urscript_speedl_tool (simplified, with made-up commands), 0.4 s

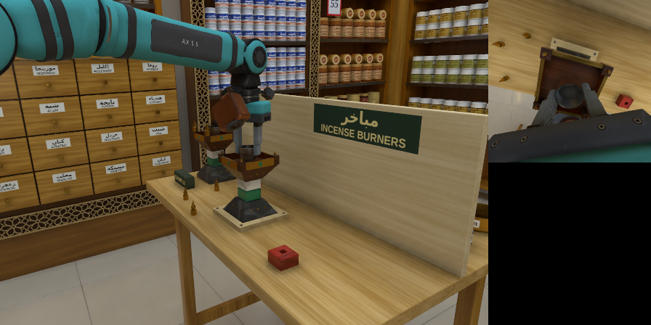R 3 213 881, 0 100 0, 86 0 -50, 43. Camera 395, -1 27 96, 100 3 0

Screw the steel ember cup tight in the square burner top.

speedl(in_tool([0.000, -0.001, 0.001, 0.00, 0.00, 0.01]), a=5)
rq_move(126)
